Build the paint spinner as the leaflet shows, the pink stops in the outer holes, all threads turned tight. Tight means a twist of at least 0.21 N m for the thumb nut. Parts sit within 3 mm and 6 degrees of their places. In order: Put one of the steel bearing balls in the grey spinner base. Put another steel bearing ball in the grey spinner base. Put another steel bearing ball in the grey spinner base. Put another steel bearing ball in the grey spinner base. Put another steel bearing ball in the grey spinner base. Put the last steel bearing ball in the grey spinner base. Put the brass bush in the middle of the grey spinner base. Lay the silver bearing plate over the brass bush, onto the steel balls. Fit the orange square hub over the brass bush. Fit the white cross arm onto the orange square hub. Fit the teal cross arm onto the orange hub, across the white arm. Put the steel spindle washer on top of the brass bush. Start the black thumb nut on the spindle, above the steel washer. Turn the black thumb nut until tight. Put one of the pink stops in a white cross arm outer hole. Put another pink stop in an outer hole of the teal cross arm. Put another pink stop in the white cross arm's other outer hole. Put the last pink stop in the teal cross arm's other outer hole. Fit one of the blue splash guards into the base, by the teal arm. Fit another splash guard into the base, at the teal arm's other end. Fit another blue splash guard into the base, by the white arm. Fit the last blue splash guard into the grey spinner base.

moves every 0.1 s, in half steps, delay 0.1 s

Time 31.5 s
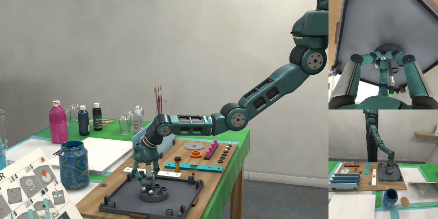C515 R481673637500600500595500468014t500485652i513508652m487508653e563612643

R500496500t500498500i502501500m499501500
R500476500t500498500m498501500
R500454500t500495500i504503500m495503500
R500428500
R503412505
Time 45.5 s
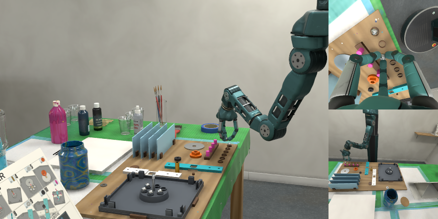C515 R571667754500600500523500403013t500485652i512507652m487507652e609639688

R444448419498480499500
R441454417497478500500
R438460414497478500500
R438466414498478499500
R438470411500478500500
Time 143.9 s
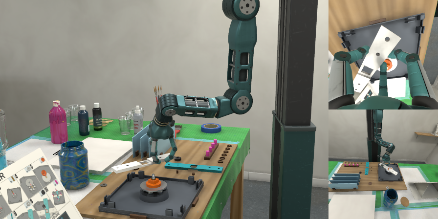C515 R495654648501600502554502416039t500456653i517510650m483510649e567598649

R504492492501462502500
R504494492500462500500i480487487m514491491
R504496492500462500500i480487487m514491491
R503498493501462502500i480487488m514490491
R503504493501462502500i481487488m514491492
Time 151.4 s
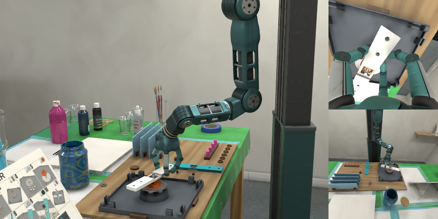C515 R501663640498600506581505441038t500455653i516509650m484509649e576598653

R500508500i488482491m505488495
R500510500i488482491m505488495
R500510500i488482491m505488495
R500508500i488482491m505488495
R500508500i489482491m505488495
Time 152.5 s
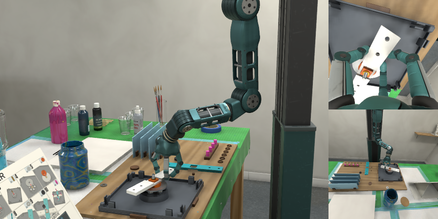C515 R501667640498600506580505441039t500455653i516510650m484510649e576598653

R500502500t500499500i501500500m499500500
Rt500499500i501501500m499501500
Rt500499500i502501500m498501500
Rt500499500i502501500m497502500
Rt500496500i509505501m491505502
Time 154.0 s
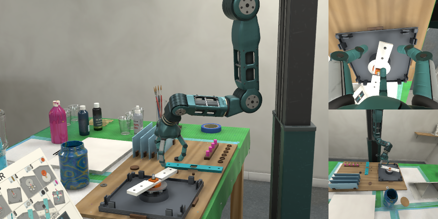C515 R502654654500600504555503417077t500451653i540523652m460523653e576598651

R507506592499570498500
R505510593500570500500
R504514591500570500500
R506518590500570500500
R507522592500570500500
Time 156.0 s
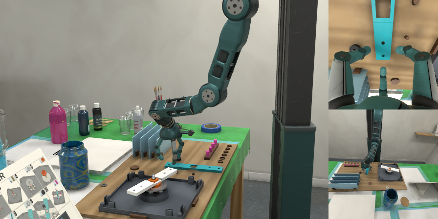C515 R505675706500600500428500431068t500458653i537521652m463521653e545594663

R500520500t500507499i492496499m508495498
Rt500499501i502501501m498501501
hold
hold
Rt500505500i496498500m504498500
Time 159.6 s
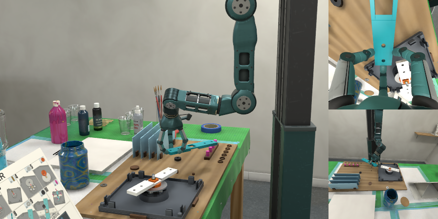C515 R506654675501600501513501401044t500469652i528516651m476514651e573598649

R501488456500462500500i475482487m521489491
R502488457500462500500i475482487m521489491
R501488458499462498500i475482486m521489490
R501490458499462498500i475482486m521489490
R500490457500464500500i475482486m521489490
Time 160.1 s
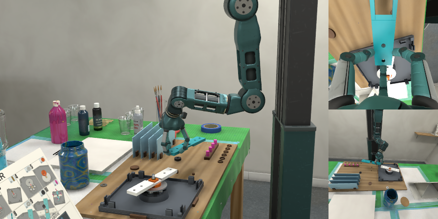C515 R506651664501600502547501412044t500469652i528516651m476514651e580598650

R501490456500464500500i475481486m521489490
R502490457500462500500i475481486m521489490
R501492458500462500500i475481486m521489490
R501494458502462499500i475481486m521489490
R501494458502462499500i475481486m520489491
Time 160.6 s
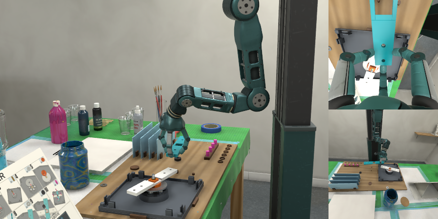C515 R507648652500600502574501433044t500469652i528516651m476514651e584597653

R501494456500462500500i475481486m520490491
R501494456500464500500t501521491i475481486m520490491
R502496457500464500500i475481486m520490491
R501496458500462500500i475480486m520490491
R501498458500462500500i475480486m520490491
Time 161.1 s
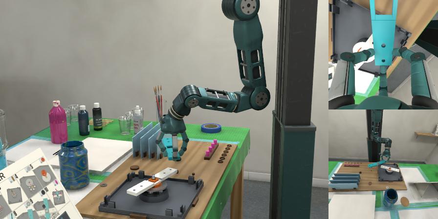C515 R507647641500600503593501462044t500469652i528516651m476514651e585597656

R501500458500462500500i475480486m520490491
R501502456500462500500t501522491i475480486m520490492
R501502456500462500500t501522491i475480486m519490492
R500504457500462500500t501522491i475480486m519490492
R501506458500464500500t501522491i475480486m519490492
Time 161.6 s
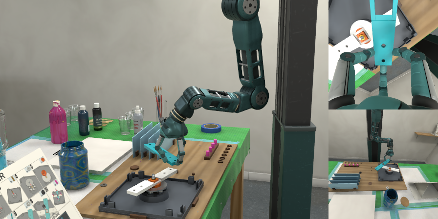C515 R507647629499600503600501497044t500469652i528516651m476514651e583597658

R501510458499464503500t501522491i475480486m519490492
R501516458499462503500t501522491i475479486m519490492
R502530460500464500500t501522491i475479485m519491492
R501542466500470500500t501522491i475479485m519491492
R501548480500482500500t501522491i475479485m519491492
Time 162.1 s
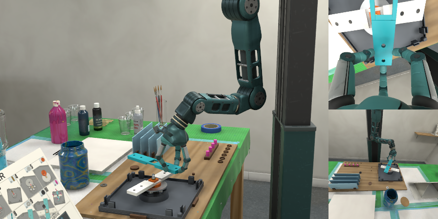C515 R507650619497600503596502528044t500469652i528516651m476514651e581597658

R500544493t501522491i475479485m519491492
R501526497t501522491i475479485m519491492
R500508500t501522491i475479485m518491492
Rt501522491i474479485m518491493
Rt501522491i474479485m518491493
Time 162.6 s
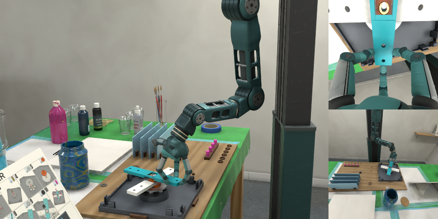C515 R507660615497600502592502539044t500469652i528516651m476514651e580597657

Rt501522491i474479485m518491493
R503500501501498502500t501522491i474479485m518491493
R504500499502496503500t501522491i474478485m518491493
R504500499t501522491i474478485m518491493
R504500499502498503500t501522491i475478485m518491493
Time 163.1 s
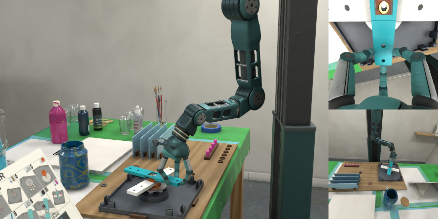C515 R508661615497600503592502540044t500469652i528516651m476514651e580597658

R503504501t501522491i475479485m518491493
R501508502t501522491i475478485m518492493
R501510502t501522491i475478485m518492493
R500510500t501522491i475478485m517492493
R500508500t501522490i475478485m517492493
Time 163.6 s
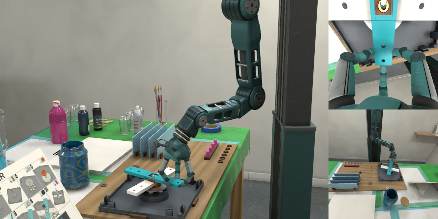C515 R509662615495600504591503541044t500469652i528516651m476514651e581597658

R500508500t501522490i475478485m517492493
R500508500t501522490i475478485m517492493
R500508500t501522491i476478485m517492493
R500508500t501522491i476478485m517492493
R500508500t501521491i476478485m517492493
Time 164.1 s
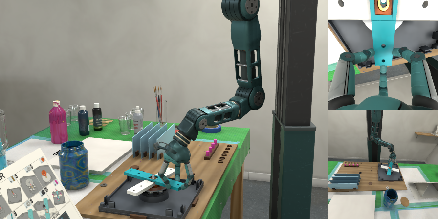C515 R509665615495600504591503541044t500469652i528516651m476514651e580597658

R500506500t501521491i476478485m517492493
Rt501521491i477479486m517492493
Rt501521491i477479486m517492493
Rt501521491i477479486m517492493
R500500500t501521491i477479486m517492493
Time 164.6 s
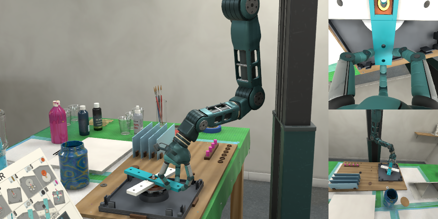C515 R508666615495600504591503541044t500469652i528516651m476514651e580597658

R500490500t501521491i477479486m517492493
R500480500t501521491i477478486m517492493
R500474500t501521491i476478486m516493494
R500474500t501522491i476478486m516493494
R500484500t501522491i477478486m516493494
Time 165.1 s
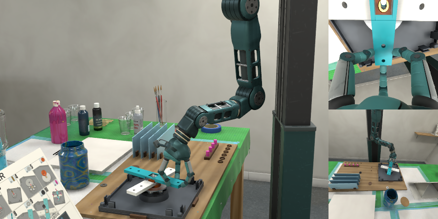C515 R508662615495600504591503541044t500469652i528516651m476514651e581597658

Rt501521491i477478486m516493494
Rt501521491i477478486m516493494
Rt501521491i477478486m516493494
Rt501522491i477478485m516493494
R498500501500500500500t501522491i477478485m516493494
R498500501499500498500t501521491i477478486m516493494
R497500499497502499500t501521491i477478486m516493494
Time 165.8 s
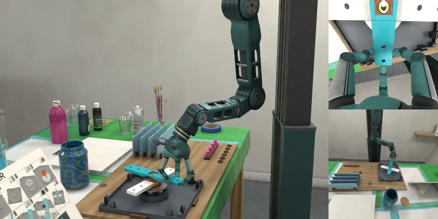C515 R508660615496600503591502541044t500469652i528516651m476514651e581597658

R497502499t501521491i477478485m515493494
R499504498t501522491i477477485m515493494
R500506500t501522491i477477485m515494494
R500508500t501521491i477477485m515494494
R500510500t501521491i477478486m515494494
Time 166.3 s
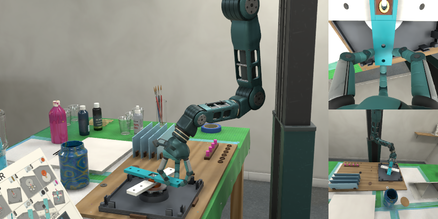C515 R508662615496600502592503540044t500469652i528516651m476514651e580597658

R500508500t501521492i477477486m515494495
R500508500t501522491i477477485m515494494
R500510500t501522491i477477485m515494494
R500510500t501522491i477477486m515494495
R500508500t501522491i477477486m515494495
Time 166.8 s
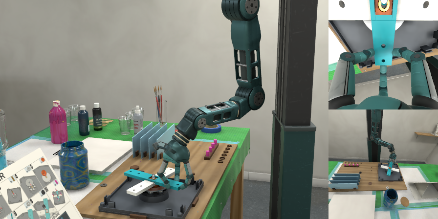C515 R508664615496600502592503540044t500469652i528516651m476514651e580597658

R498506501t501522491i477477486m515494495
R500504500t501522491i477477486m515494495
Rt501522491i477477486m515494495
Rt501522491i477477486m515494495
Rt501522491i477477486m515494495
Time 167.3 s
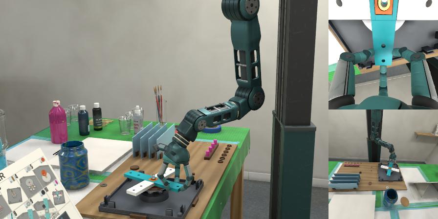C515 R508666615496600502592503540044t500469652i528516651m475514651e580597658

R500500500500500500500t501517493i480485490m511496496
Rt500506498i494493498m504498499
R498502501500500500500t500499500i501500500m499500500
Rt500499500
Rt500499500i501501500m498501500
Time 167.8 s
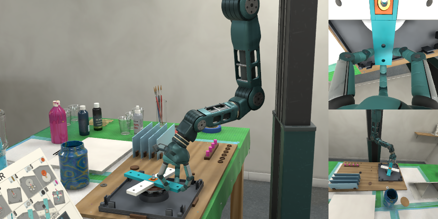C515 R508666615497600502592502540047t500467652i529517652m474515652e580597657

Rt500498500i501501500m498501500
R500496500t500494500i505503500m493504500
R501476502t500493500i506503500m493504500
R498454504500502500500t500495500i504502500
R478434515500514500500
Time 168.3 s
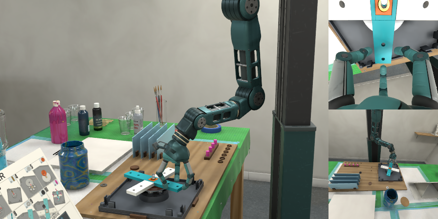C515 R508663615496600502592503540061t500461652i534520652m468518652e580597658

R457424526499524498500m498501501
R443430536499532498500
R434444542501536497500
R428456544502538499500
R425462546500538500500
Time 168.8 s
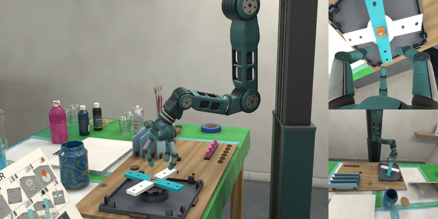C515 R495646623498600502599502515064t500460652i535520652m465520653e575598652

R424468549500538500500
R424472552500538500500
R424476552502538499500
R423480550500538500500
R420484549500538500500
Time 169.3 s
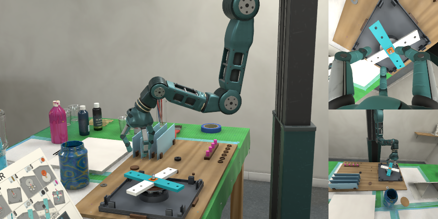C515 R475638637499600502598501480064t500460652i535520652m465520653e557598647

R421488551500538500500
R423492550500538500500
R424496552500538500500
R424502552500538500500
R423510550499538503500
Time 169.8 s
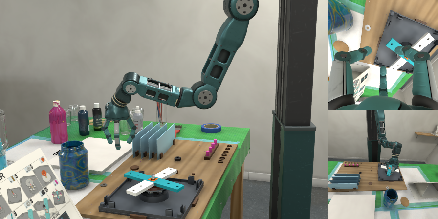C515 R454636650501600501585500447064t500460652i535520652m465520653e535592646

R424526549499536503500
R431538544500532500500
R452546533500522500500
R474544515501512502500
R493528504
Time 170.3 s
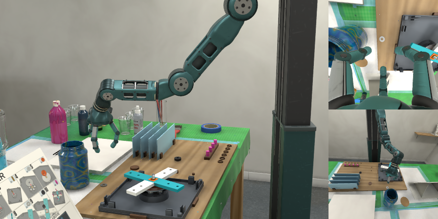C515 R438643661501600500568499427064t500460652i535520652m465520653e515580649

hold
hold
hold
R500502500
R500510500e500508500
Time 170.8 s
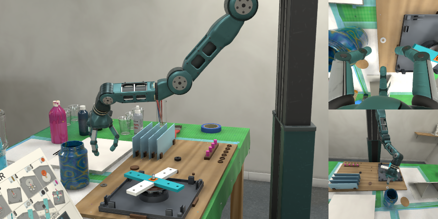C515 R437647661500600500566500425064t500460652i535520652m465520653e513578649

R500524500e500524500
R500538500e500538500
R500550500e498542501
R498552501e497540499
R498548501e498540501
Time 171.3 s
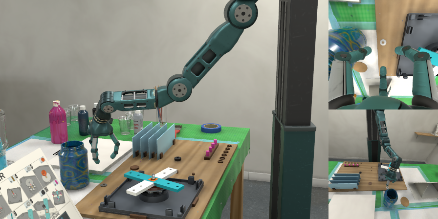C515 R437656661500600500566500425064t500460652i535520652m465520653e513585649

R500540500e500542500
R500540500e502542499
R502542499e500542500
R500540500e500542500
R500536500e503544501
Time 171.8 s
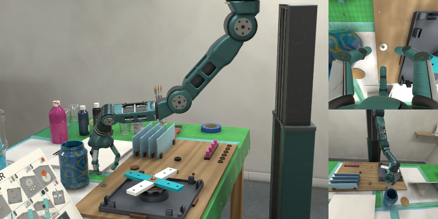C515 R437666662500600500566500425064t500460652i535520652m465520653e513596649

R500524500e503542501
R500510500
hold
hold
hold
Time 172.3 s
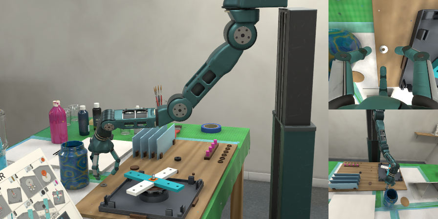C515 R437672661500600500566500425064t500460652i535520652m465520653e513603649

hold
R500508500t500503501i497498501m504498500
R500516500t500509501i492496501m509495500
R500520500t500512500i490494500m510494500
R500520500t500503499i496498499m504498499
R500520500t500510497i487493496m513493496
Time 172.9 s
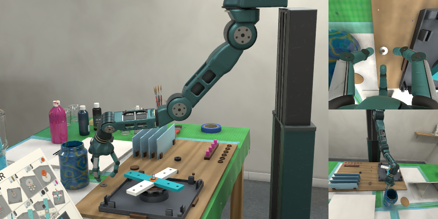C515 R437674661500600500566500425049t500467653i529517653m472516653e513603649

R500520500t500503500i497498500m502499500
R499518498t500508498i491495497m509495497
R500516500t500498502i502501502m497502502
R500518500t500499501
R500518500
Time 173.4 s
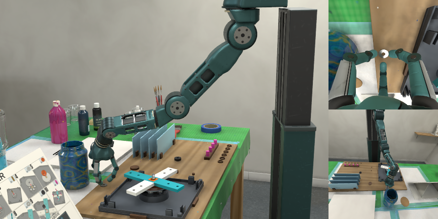C515 R436679661500600500566500425031t500475651i520512650m480511651e511601649

hold
R500502500
hold
hold
Rt500503500i497498500m503498500
Rt500505500i495497500m505497500
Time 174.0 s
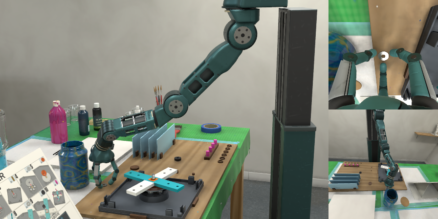C515 R437682661500600500566500425037t500473652i523513653m476514653e510600649

Rt500505500
Rt500505500i495497500m505497500
Rt500505500i495497500m505497500
Rt500505500i495497500m505497500
Rt500505500i495497500m505497500
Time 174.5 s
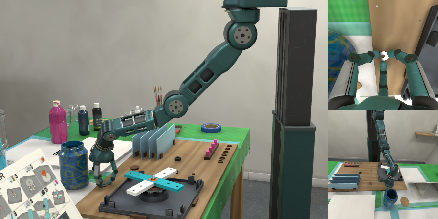C515 R437682661500600500566500425024t500480652i517510653m482510653e510600649

Rt500505500i495497500m505497500
Rt500505500i495497499m503498499
Rt500505500i494497499m501500499
Rt500505500i494497499
Rt500501499i497498498m503498498
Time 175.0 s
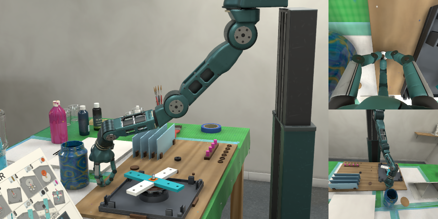C515 R437681661500600500566500425012t500487652i512507653m486508653e510600649

Rt500504497i493496496m508496497
Rt500507496i490494494m510494495
hold
Rt500507497
hold
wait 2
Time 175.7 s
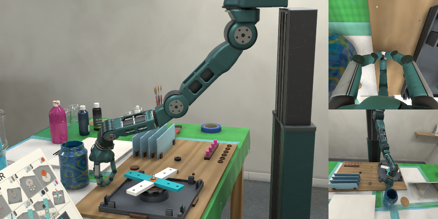C515 R437681661500600500566500425012t500487653i512507653m486508653e510600649

R500500500
hold
R500498500
R500492500
R500488500
R505482497
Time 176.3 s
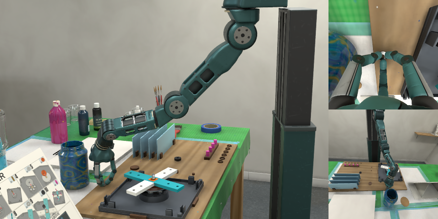C515 R437681661500600500566500425012t500487653i511507653m486508653e510601649

R512472492
R528454481
R544438472500498500500
R562434463500494500500
R570436457499494498500
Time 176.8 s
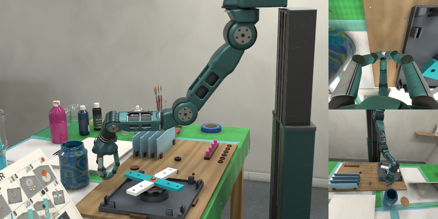C515 R442671658500600500567500425012t500487653i511507653m486508653e520608647

R575444454499494498500
R577450453499494498500
R581456452501494497500
R585460450501494497500
R585466447499494498500
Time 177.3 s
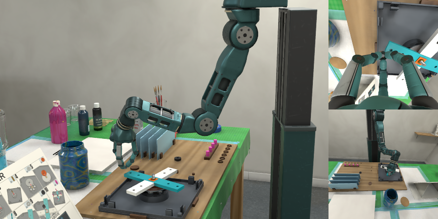C515 R462656646500600500571500429012t500487653i511507653m486508653e537617644

R587474446499494498500
R585490447499494498500
R578508452499494498500
R555524467
R529532483
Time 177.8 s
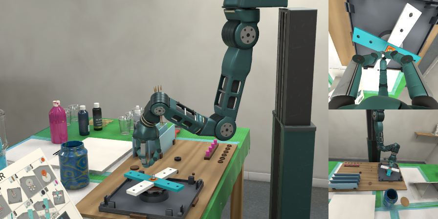C515 R484651633499600500575500434012t500487653i511507653m486508653e553622643

R510524493
hold
R499502498
hold
hold
